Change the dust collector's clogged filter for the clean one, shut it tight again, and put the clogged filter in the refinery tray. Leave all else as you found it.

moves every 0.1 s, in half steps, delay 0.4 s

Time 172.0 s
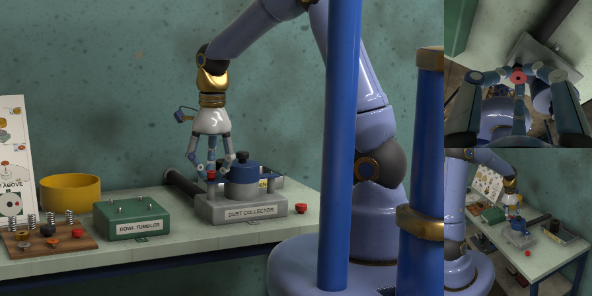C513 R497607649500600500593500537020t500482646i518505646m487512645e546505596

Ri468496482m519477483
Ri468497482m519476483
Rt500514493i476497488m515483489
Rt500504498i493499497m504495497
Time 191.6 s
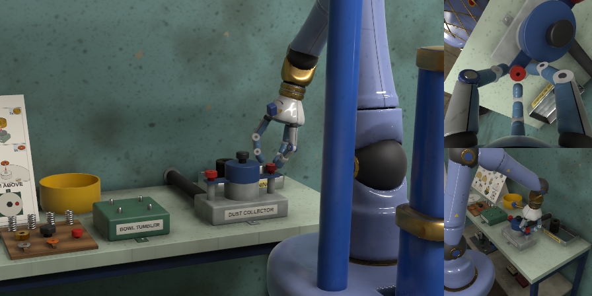C513 R532603664475596489438493578034t500475646i522512647m478512646e565502602

R500500500531384513500
R500500500529384513500
R500502500529384511500
R500504498531384511500
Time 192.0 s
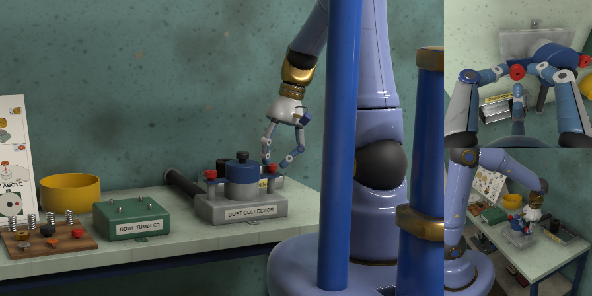C513 R532603664475596489403475501034t500475646i522512647m478512646e566502602

R500506498525406510500
R500506500515442507500
R500504500510464503500
R500504500508472503500
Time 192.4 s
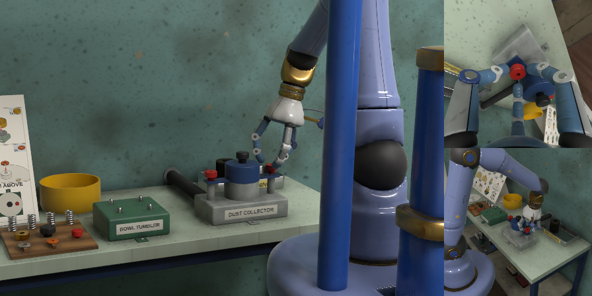C513 R532603664476596489440477423034t500475646i522512647m478512646e567502603

R500504500506474503500
R500504500506472503500
R500504500508472503500
R500506498508472503500e527502510
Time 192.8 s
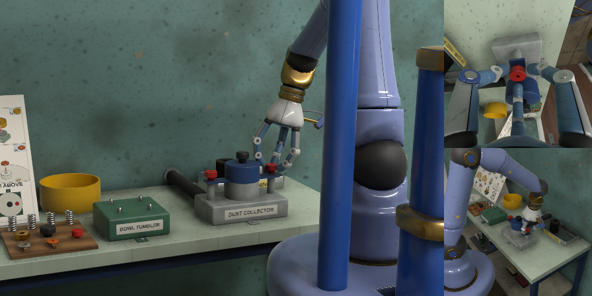C513 R532604664476596490480485403034t500475646i522512647m478512646e568502603

R500504500506478503500t500504500i496498500m504498500e541504516
hold
Rt500504501i495498500
Rt500504500i496498500m499501500
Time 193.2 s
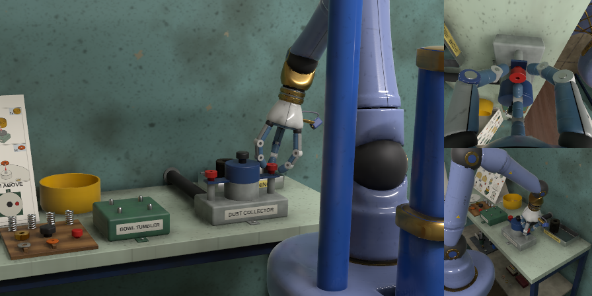C513 R532606664476596490500489401033t500475646i522512647m479512646e568502604

R500500500500500500500t500501499i497498498m503498499
Rt500504497i493496496m508495496
R500500498494526497500t500503498i495497497m506496497
R500498500483572492500t500504499m505497498
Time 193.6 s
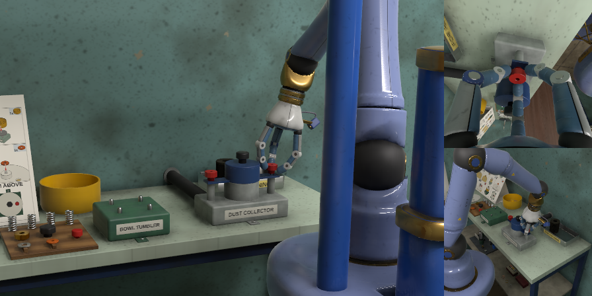C513 R532606664475596490508491401026t500479647i518510647m481511646e573503606

R500498500473604490500t500504498i494497497m505497498
R500498500471614489500t500505498i493497497m506495497
R500498500469616487500t500505498i491496496m507494496
R500500500469616487500t500506498i490496496m508493496
